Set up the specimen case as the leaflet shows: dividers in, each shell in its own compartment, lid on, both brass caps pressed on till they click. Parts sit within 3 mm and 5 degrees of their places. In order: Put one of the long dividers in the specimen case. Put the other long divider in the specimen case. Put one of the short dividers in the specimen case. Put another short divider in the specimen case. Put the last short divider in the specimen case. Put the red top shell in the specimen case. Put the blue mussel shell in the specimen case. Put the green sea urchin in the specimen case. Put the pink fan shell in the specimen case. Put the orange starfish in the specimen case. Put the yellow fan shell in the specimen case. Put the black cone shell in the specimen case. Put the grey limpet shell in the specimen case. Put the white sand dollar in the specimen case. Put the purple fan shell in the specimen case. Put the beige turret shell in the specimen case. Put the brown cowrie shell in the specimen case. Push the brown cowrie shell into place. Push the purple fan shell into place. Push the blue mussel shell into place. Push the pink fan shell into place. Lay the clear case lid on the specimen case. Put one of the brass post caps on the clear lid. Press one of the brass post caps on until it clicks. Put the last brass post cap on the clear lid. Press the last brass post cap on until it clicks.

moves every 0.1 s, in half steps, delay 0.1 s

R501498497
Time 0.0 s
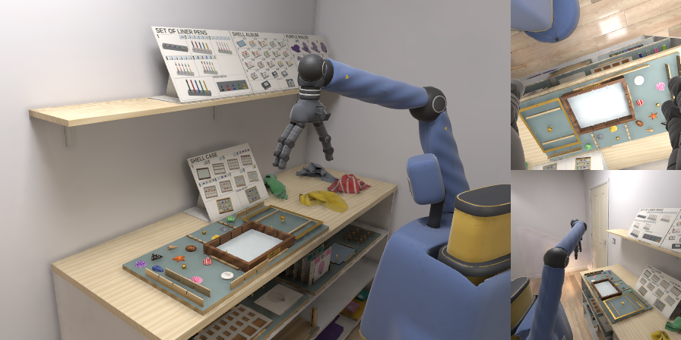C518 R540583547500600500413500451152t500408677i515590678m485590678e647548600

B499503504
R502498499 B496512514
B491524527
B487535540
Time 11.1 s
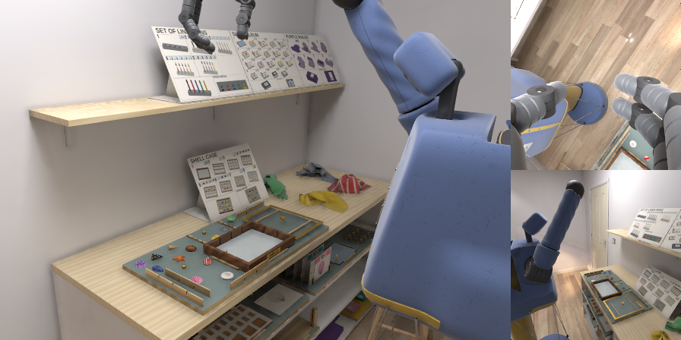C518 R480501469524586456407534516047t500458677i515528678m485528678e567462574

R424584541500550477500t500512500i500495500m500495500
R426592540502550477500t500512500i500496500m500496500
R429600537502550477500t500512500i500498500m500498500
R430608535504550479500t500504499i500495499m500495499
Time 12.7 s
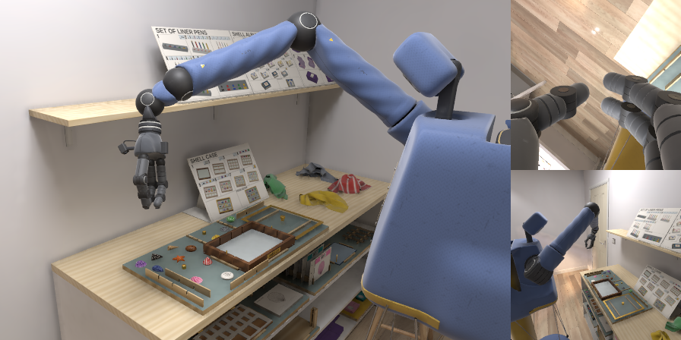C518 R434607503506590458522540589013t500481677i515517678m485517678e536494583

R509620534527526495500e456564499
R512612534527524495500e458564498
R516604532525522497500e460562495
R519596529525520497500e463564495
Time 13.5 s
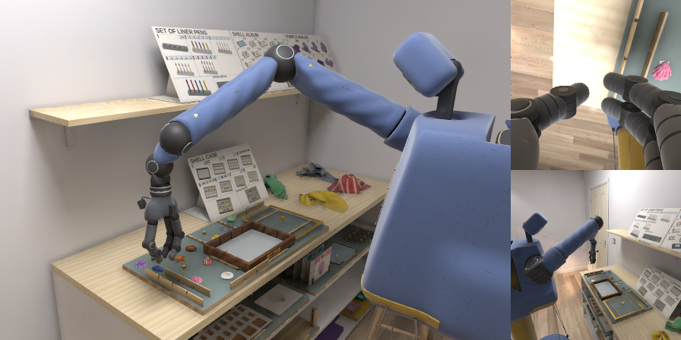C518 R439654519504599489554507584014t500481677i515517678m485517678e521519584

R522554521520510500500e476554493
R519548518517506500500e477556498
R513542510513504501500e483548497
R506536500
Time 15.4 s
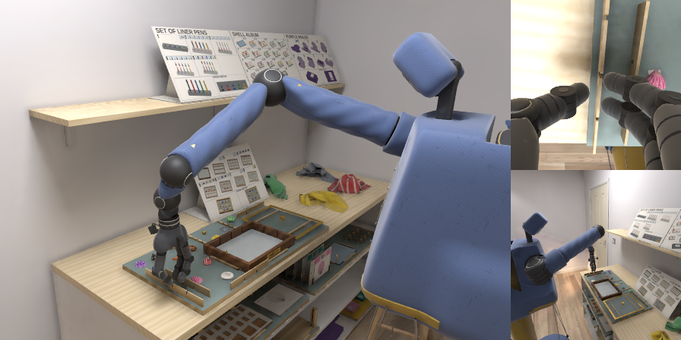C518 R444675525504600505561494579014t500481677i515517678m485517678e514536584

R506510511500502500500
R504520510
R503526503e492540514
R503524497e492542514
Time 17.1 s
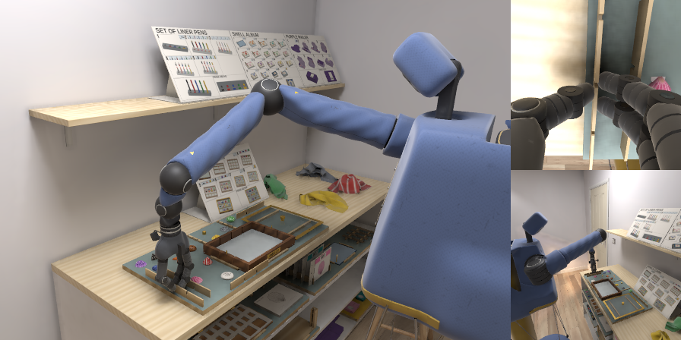C518 R444681527504600505562494578001t500488677i515511679m485511679e513544588

Rt500512493i500491495m500491495
hold
Rt500513495i500490496m500490496
Rt500512495
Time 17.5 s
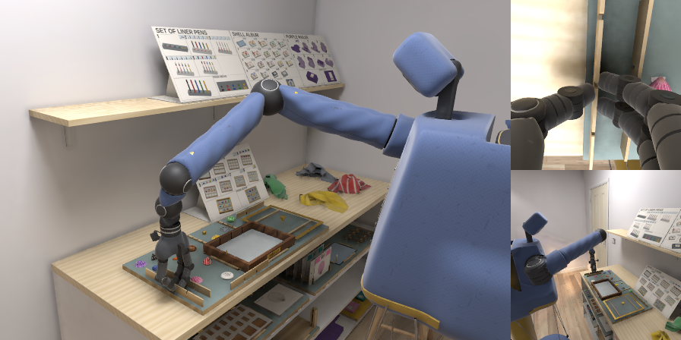C518 R444681527504600505562494578000t500489676i515510678m485510678e513544588

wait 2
R501492499
R501482499
R501468499
R504454501500502500500
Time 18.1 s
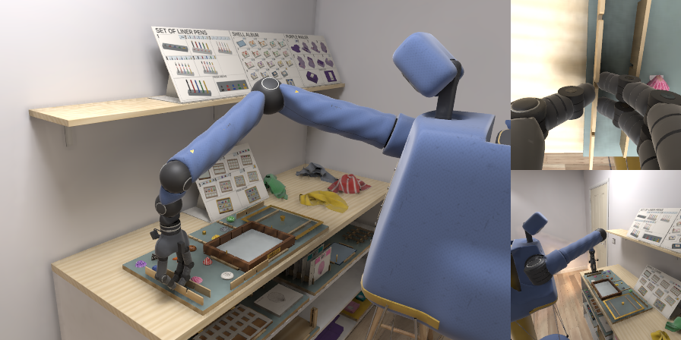C518 R444679527504600505562494578000t500489676i515510678m485510678e513543588

R512442514500510500500
R523438531500520500500
R541460559500534500500
R555484584499548499500
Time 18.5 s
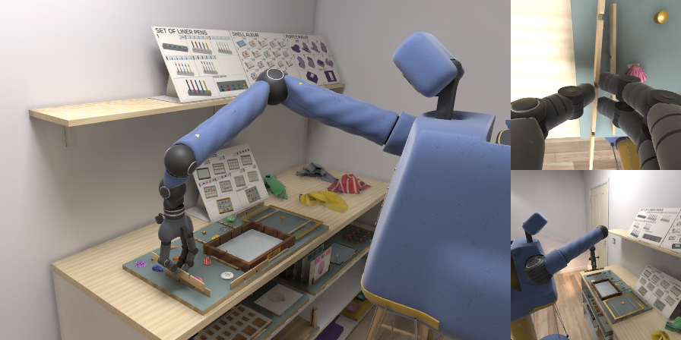C518 R448668531504600505570494571000t500489676i515510678m485510678e516536593

R564498595499556499500
R564498595499558499500e547512609
R564498592500558497500
R564498592500558497500
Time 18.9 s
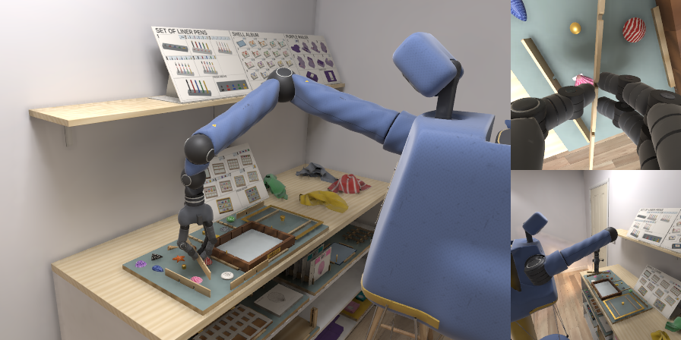C518 R461667552505600502593495537000t500489676i515510678m485510678e526537617

R564498592501558499500
R563498594501558499500
R563498591500556497500e571514593
R564498592500556497500e577514591
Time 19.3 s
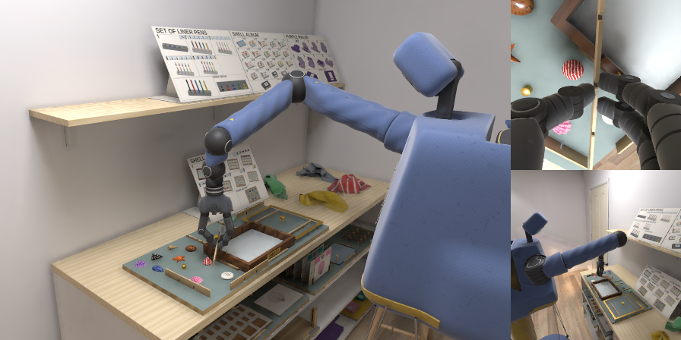C518 R474667572505600499600495494000t500489676i515510678m485510678e540541640

R564498592501558499500e581516586
R563498591501556499500e584520583
R557498582499550499500e581516572
R548500571499544499500e572512558
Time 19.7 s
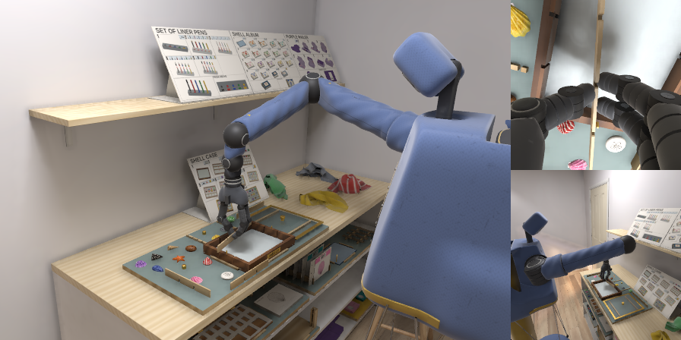C518 R488667592505600497589494454000t500489676i515510678m485510678e558543659

R532510545501530499500e542516535
R515518520501514499500
R503514503
hold
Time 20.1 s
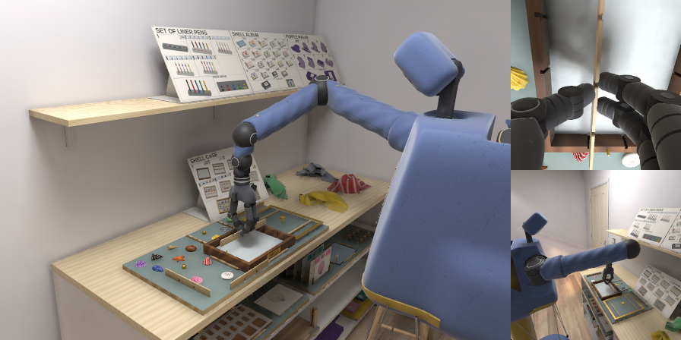C518 R494670601505600496578494438000t500489676i515510678m485510678e568546668

hold
hold
hold
hold
R499496496
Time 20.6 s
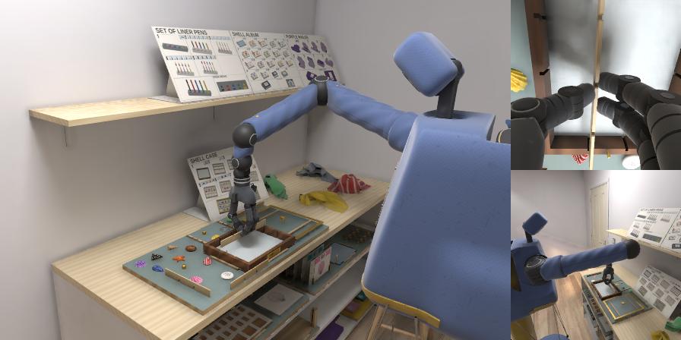C518 R494670601505600496579494438000t500489676i515510678m485510678e568547668

hold
hold
hold
R499504499500500497500
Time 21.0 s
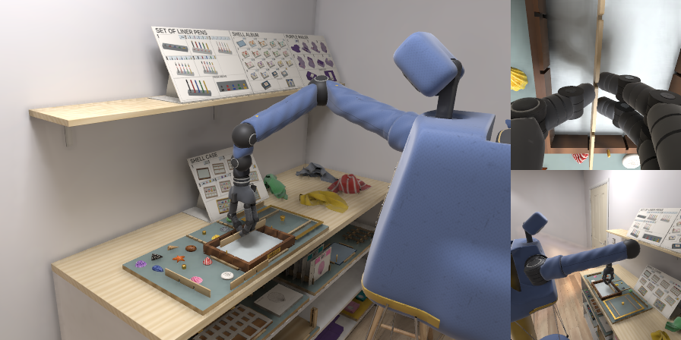C518 R494670601505600496579494438000t500489676i515510678m485510678e568546668

R496510499500500494500
hold
hold
hold
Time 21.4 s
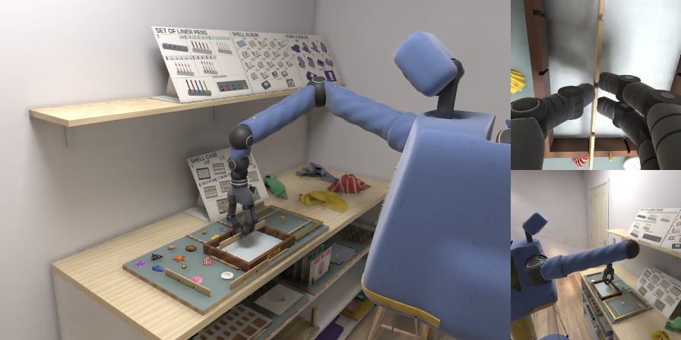C518 R493672601507600496578491439000t500489676i515510678m485510678e566547667

hold
hold
R501500499
R503504500
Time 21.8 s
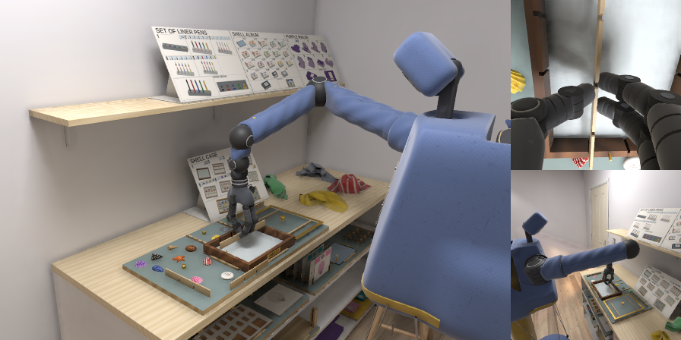C518 R493672601507600496578492439000t500489676i515510678m485510678e566547667

R503506500500502500500
R501504499
R500504497
R501506496
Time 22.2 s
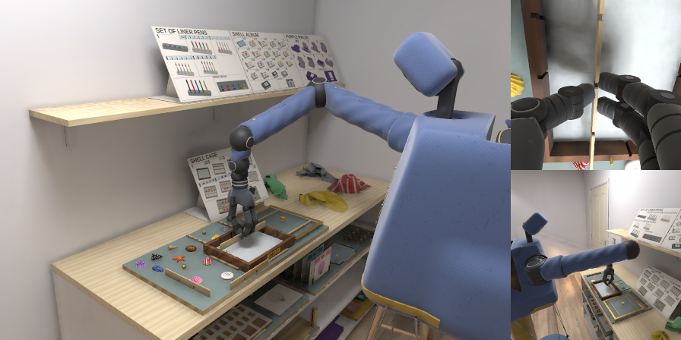C518 R493673602507600495578491438000t500489676i515510678m485510678e566548667

hold
hold
hold
R501492499499500501500
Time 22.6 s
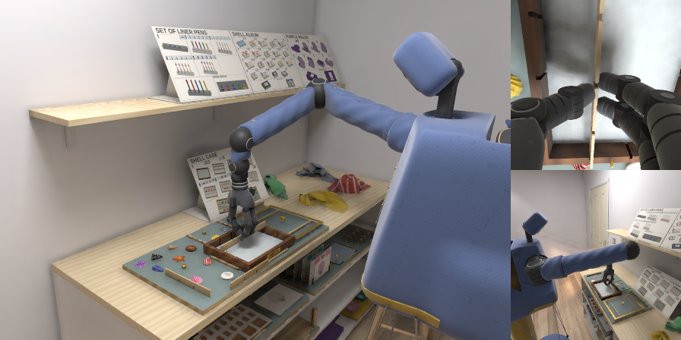C518 R493674601507600496578491438000t500489676i515510678m485510678e566549667

R501488499497500503500
R501486499494500503500
R500488497
hold
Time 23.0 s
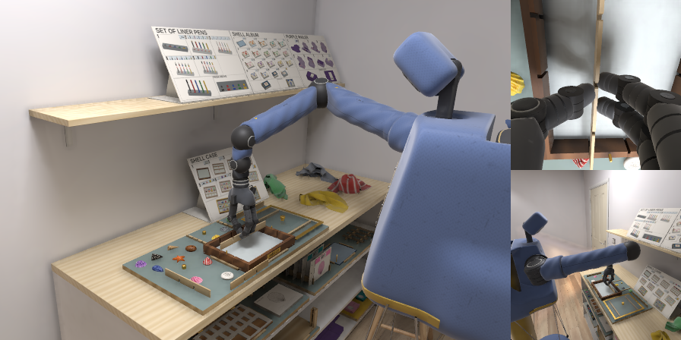C518 R494672602506600493578491438000t500489676i515510678m485510678e568549669

hold
hold
R500496497501500499500
R499494496503500497500
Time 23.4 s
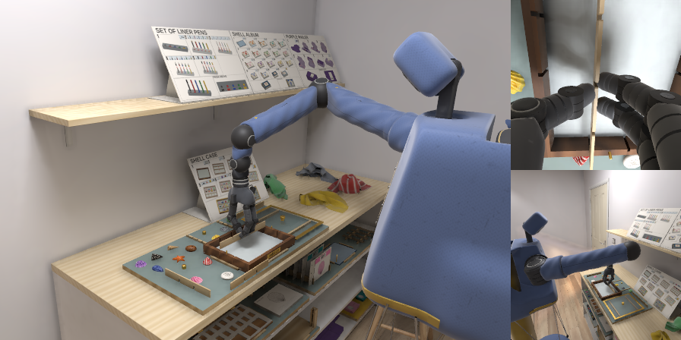C518 R493672601506600493578491438000t500489676i515510678m485510678e568549669

R499494496
hold
hold
R503498497503500500500
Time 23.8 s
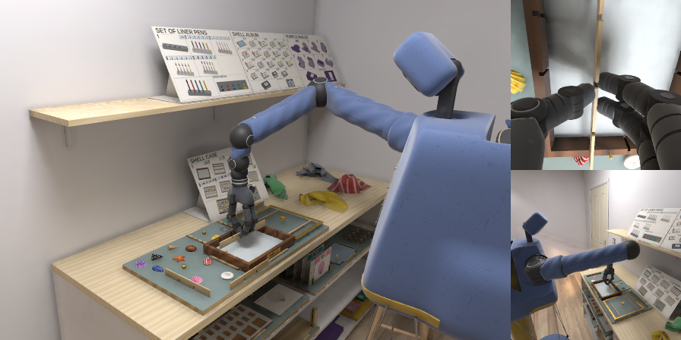C518 R493672601507600494578491438000t500489676i515510678m485510678e567548668

hold
R500498497501500499500
R500498497501500499500
hold
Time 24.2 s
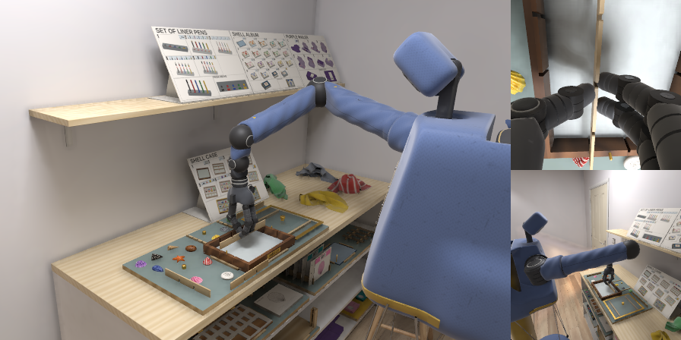C518 R493672601508600495578491438000t500489676i515510678m485510678e566548667

hold
R501500499
R501504499
R501504499
R500504497
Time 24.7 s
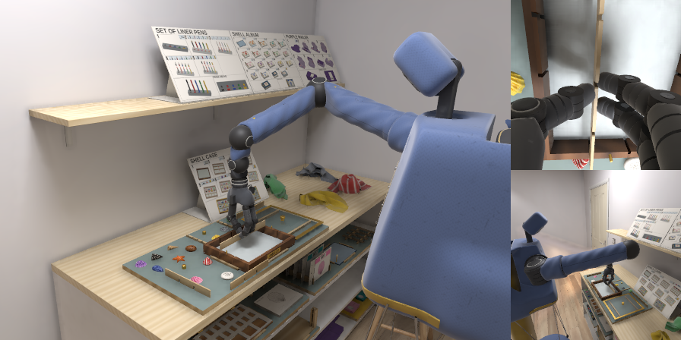C518 R493672601508600495578491438000t500489676i515510678m485510678e566548667

R500506497
R501506496
hold
R501498499
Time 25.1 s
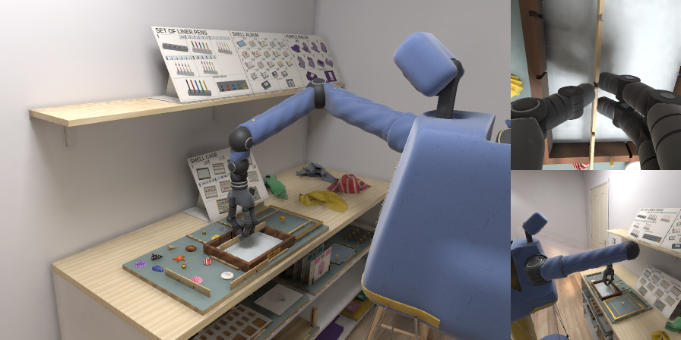C518 R493674601508600495578491438000t500489676i515510678m485510678e566549667

R501498499499500501500
hold
hold
R500504497
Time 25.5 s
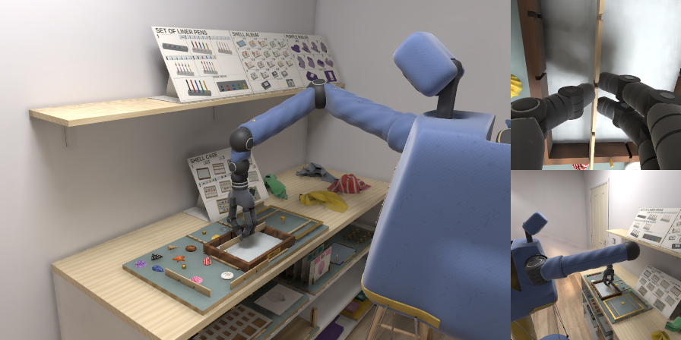C518 R493674601507600495578491438000t500489676i515510678m485510678e566550668

R500514497
R500522497
R500522497
R500516497e499510501
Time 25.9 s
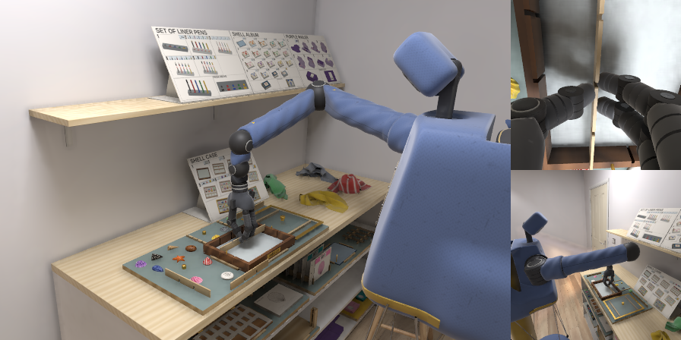C518 R493677601507600495578491438000t500489676i515510678m485510678e566552668

R501510499e501504501
hold
hold
hold
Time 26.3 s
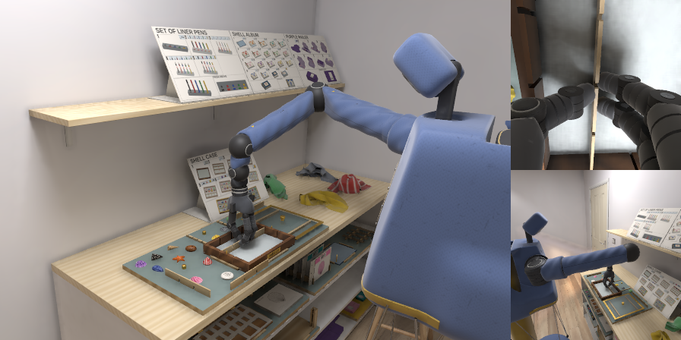C518 R493680601507600494578491438000t500489676i515510678m485510678e565553667

R500498497500500500500
hold
Rt500506498i500495498m500495498
Rt500499500i500499500m500499500
Rt500498500i500502500m500502500
Rt500497500i500503500m500503500
Rt500497500i500504500m500504500
Rt500494500i500506500m500506500
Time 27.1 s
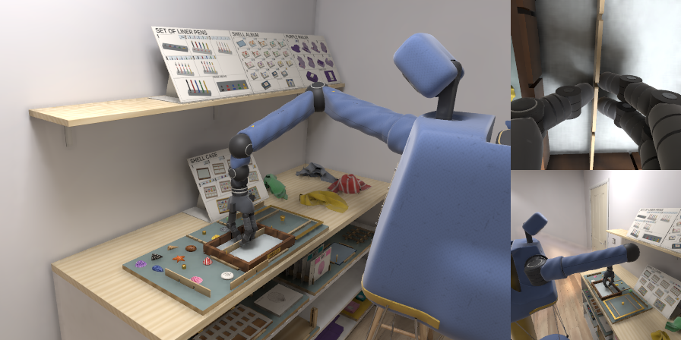C518 R493680601507600494578491438004t500486677i515512678m485513678e565553667

hold
hold
hold
hold
hold
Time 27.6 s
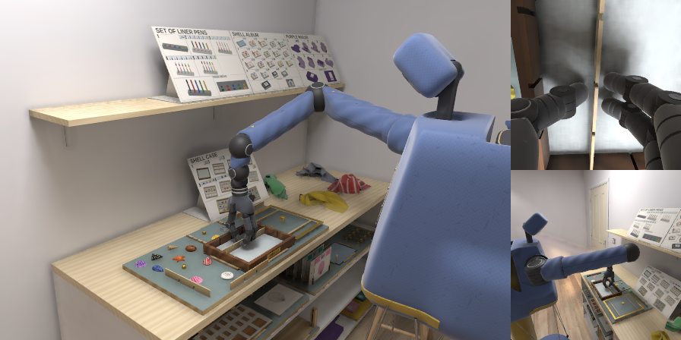C518 R493680601507600494578491438015t500480677i515518678m485518678e565553667

hold
R500488497
R501476496
R503460497
R501450499
R500454497
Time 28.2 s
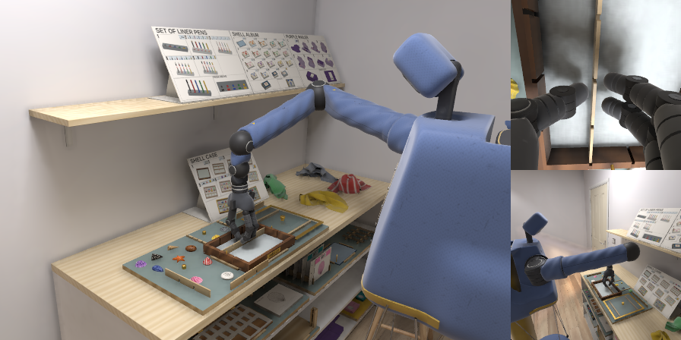C518 R493676601507600494578491438015t500480677i515518678m485518678e566551668

R500468497
R500484497
hold
hold
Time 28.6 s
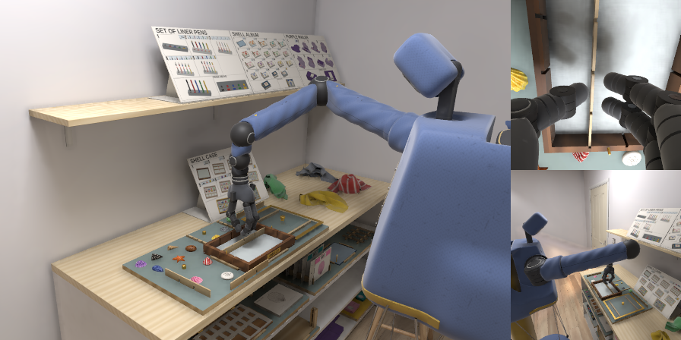C518 R493669601507600494578491438015t500480677i515518678m485518678e568547668

hold
Rt500496501i500504501m500504501
Rt500479506i500521505m500521505
Rt500458507i500541506m500543506
Rt500440501i500559501m500560501
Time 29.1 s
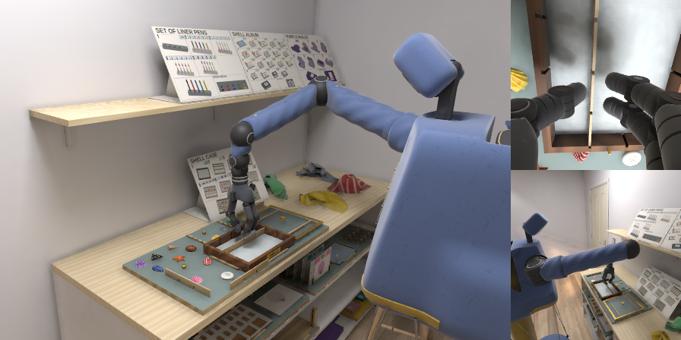C518 R493669601507600494578491438025t500475678i515523680m485523680e568547668

Rt500448495i500549496m500549496
Ri500535493m500534493
Rt500485495i500517495
hold
